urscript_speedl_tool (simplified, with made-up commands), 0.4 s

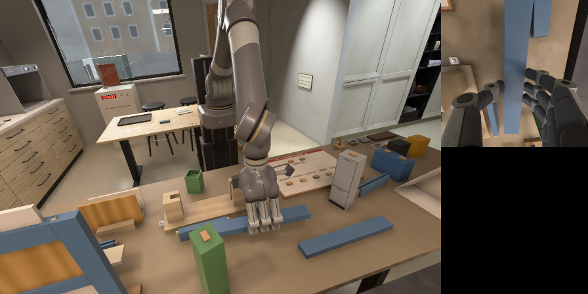R 69 456 407, 3 100 -5, 15 -6 -99, 34, tips 0 -30 175, 30 27 178, 0 27 178, -30 27 178. Base. Camera 554, -4 47 88, 100 9 0

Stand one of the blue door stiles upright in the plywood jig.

speedl(in_tool([-0.092, 0.023, -0.186, -0.44, 0.21, 0.48]), a=5)
rq_move(222)
set_thumb([0.000, 0.000, 0.000])
set_index([0.000, 0.000, 0.000])
set_middle([0.000, 0.000, 0.000])
set_ring([0.000, 0.000, 0.000])
set_base([0.000, 0.000, 0.000])
